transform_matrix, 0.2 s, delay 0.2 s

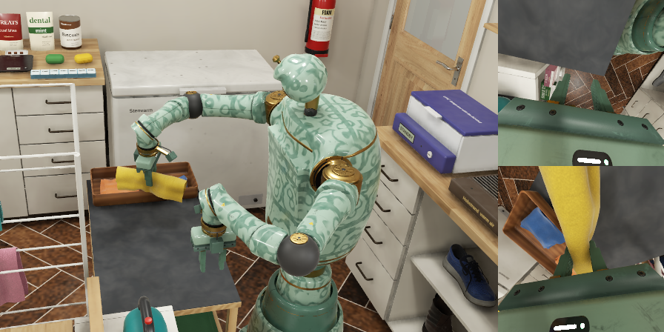R 496 -228 135, -10 -20 -97, 44 87 -23, 29. L 394 216 123, -1 -1 -100, -100 -1 1, 40. Base. Camera 712 1372 1132, -28 -82 -50, -96 28 8
right matrix: -0.891 0.443 -0.100 0.496 0.454 0.867 -0.204 -0.228 -0.004 -0.227 -0.974 0.135; gripper: 0.029
left matrix: 0.008 -1.000 -0.012 0.394 -1.000 -0.008 -0.006 0.216 0.006 0.012 -1.000 0.123; gripper: 0.040
base: 0.000 0.000 0.000

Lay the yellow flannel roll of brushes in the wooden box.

right matrix: -0.955 0.284 -0.081 0.499 0.295 0.914 -0.277 -0.271 -0.005 -0.288 -0.958 0.135; gripper: 0.019
